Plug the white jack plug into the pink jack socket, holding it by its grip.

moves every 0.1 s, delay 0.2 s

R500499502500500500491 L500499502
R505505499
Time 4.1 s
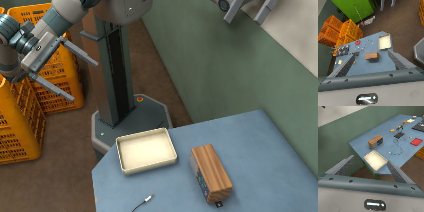C546 R443637408580556479458529414128e354665463 L560596427449566445462540583128e574616515

R514514494500500500491
R524525487
R533533480500500500491
R539538473
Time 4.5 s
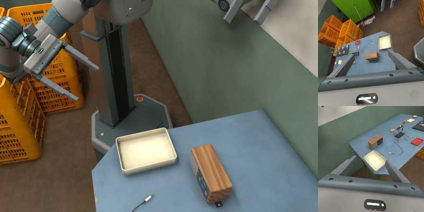C546 R447641406580556480458529414111e356666462 L560596427449566445462540583128e574616515

R543540467499500500491
R540537467498497503500
R534532470496492507491
R527527474494487511500
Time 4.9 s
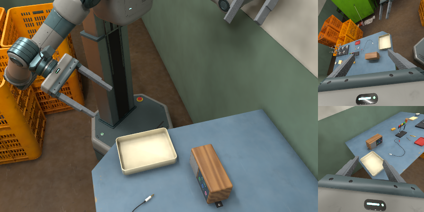C546 R459654396580556481459529414093e362671457 L560596427449566445462540583128e574616515

R523523477493483514492
R521521478493481515500
R519520478493481516491
R519519477493481516500
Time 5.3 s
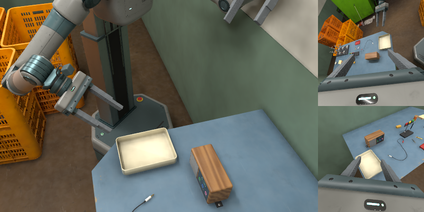C546 R468662387575566490471519406076e365664442 L560596427449566445462540583128e574616515

R518519476492481516491
R518519476492481515500
R517518476492481515491
R516518475493481515500
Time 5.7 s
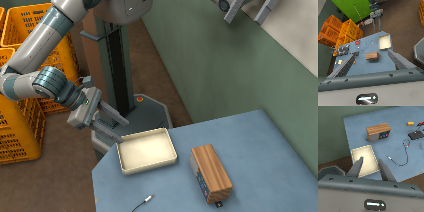C546 R474669380563577500490508401058e369651426 L560596427449566445462540583128e574616515

R515517474493481515491
R513516476493482514500
R511514478493484513500
R509512480494486511500
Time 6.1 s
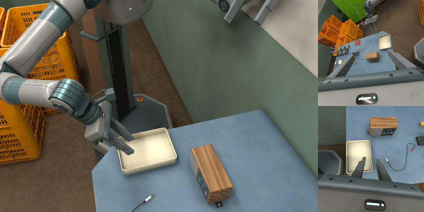C546 R480675371549587506511501401040e376635410 L560596427449566445462540583128e574616515

R507511481494487511496e533491478
R508511480494487511500e541515484
R510512480494486511500e548525486
R512514478494484512500e554523485
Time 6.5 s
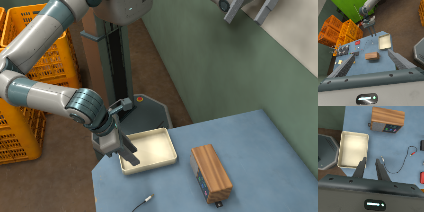C546 R482680364536593507527497404036e385629402 L560596427449566445462540583128e574616515

R513516476494482514500e556517485
R513518474493481515500e558512485 L499499502
R513519473492481515500
R512520474492481516500
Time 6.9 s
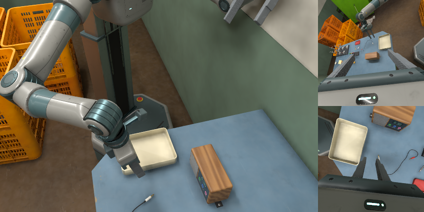C546 R486686356521597507545497411036e402635398 L560596427449566445462540583128e574616515

R511522476492481515500
R508523481494485512500
R505523487495490508500 L500499502
R503517492
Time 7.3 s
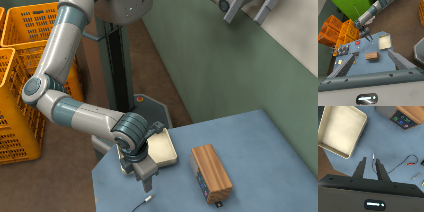C546 R490693348504600503563499422036e417637395 L560596427449566445462540583128e574616515

R501509497498498502500
hold
hold
hold
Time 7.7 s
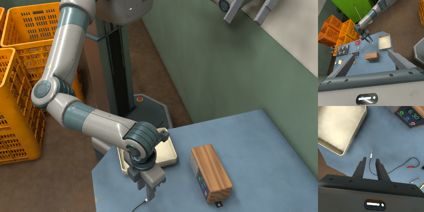C546 R491697346500600500566500425036e421638395 L560596427449566445462540583128e574616515

hold
hold
hold
R499497503
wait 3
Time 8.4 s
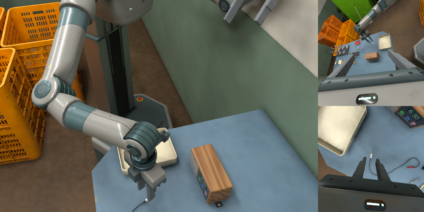C546 R491697346500600500566500425036e421638395 L560596427449566445462540583128e574616515

hold
R500507501
R500516501
R500524501
R500525500
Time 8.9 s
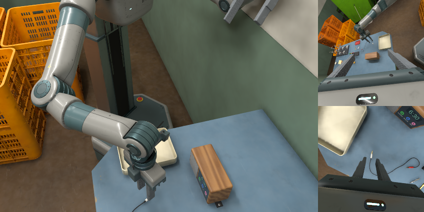C546 R491698346500600500566500425036e421639395 L560596427449566445462540583128e574616515

R500523500
R500519501499499500490
R500515501
R500511501
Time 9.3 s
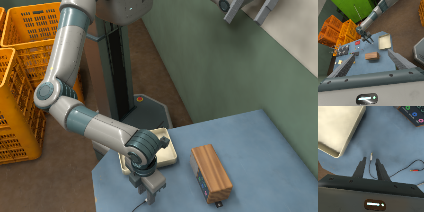C546 R491706346500600500566500425036e422642396 L560596427449566445462540583128e574616515

R500507501500500500500
hold
hold
R499499502500500500488
